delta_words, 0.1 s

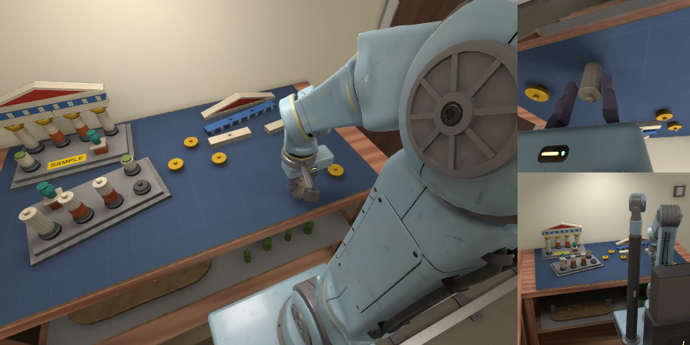R 80 452 356, 0 100 0, -92 0 -38, 40. Base. Camera 505, 0 75 66, 100 0 0

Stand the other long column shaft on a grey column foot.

R down 4 close 25
